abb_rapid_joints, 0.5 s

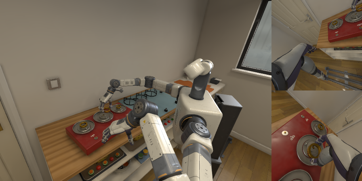R joints 87 35 -84 74 102 -60 -26, 659 -125 140, -1 0 -100, 49 87 -1, 57, tips 15 11 124, 24 83 125, 7 82 125, -10 43 56, -22 42 51. L joints 104 82 -69 136 87 -91 53, 400 301 292, 0 0 -100, -100 0 0, 96, tips 15 12 123, 21 -106 124, 4 -106 125, -13 -107 122, -28 -104 102. Torso joints 695. Base. Camera 255 729 754, 18 -89 -42, -97 -22 6
T_ROB_R: MoveAbsJ [86.6,35.3,-84.1,73.8,101.9,-59.6,-26.2], vmax, fine, tool0;
T_ROB_R: g_MoveTo 56.9;
T_ROB_R: Set_thumb [14.9,10.6,124.3];
T_ROB_R: Set_index [23.6,82.8,125.4];
T_ROB_R: Set_middle [6.8,82.1,125.0];
T_ROB_R: Set_ring [-10.3,43.4,56.0];
T_ROB_R: Set_little [-22.3,42.1,50.8];
T_ROB_L: MoveAbsJ [104.3,82.1,-69.2,135.8,86.6,-91.0,53.1], vmax, fine, tool0;
T_ROB_L: g_MoveTo 96.0;
T_ROB_L: Set_thumb [15.1,12.0,123.1];
T_ROB_L: Set_index [21.1,-105.7,124.2];
T_ROB_L: Set_middle [4.0,-106.2,125.3];
T_ROB_L: Set_ring [-12.5,-106.9,121.5];
T_ROB_L: Set_little [-28.1,-104.4,102.2];
Set_torso [694.9];
Set_base [0.0,0.0,0.0];

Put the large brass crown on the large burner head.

T_ROB_R: MoveAbsJ [86.0,29.6,-84.6,66.8,103.4,-58.9,-30.7], vmax, fine, tool0;
T_ROB_R: g_MoveTo 42.1;
T_ROB_R: Set_thumb [15.8,27.8,122.3];
T_ROB_R: Set_index [22.5,73.2,124.6];
T_ROB_R: Set_middle [7.0,74.1,123.3];
T_ROB_R: Set_ring [-10.5,42.7,56.3];
T_ROB_R: Set_little [-22.0,42.2,50.8];
T_ROB_L: MoveAbsJ [104.7,81.9,-68.9,135.4,87.1,-91.5,53.0], vmax, fine, tool0;
Set_torso [690.6];
Set_base [0.1,0.1,0.0];
